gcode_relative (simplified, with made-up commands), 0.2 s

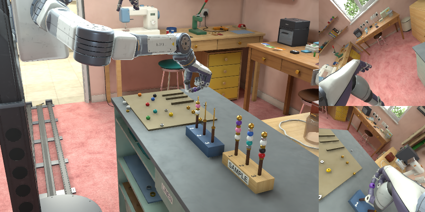R 527 -381 165, 1 0 -100, 96 29 1, 4, tips 18 32 106, 19 60 108, 7 44 64, -10 42 58, -22 41 52. L 500 375 385, 0 0 -100, -96 -29 0, 96, tips 15 12 123, 21 -106 124, 4 -106 125, -13 -107 122, -28 -104 102. Base. Camera -22 -1452 591, 33 87 -37, 93 -36 0

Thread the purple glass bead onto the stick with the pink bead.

T1 G91 G1 X-2.6 Y-20.5 Z16.3 A0.0 B0.0 C0.0 S0.3
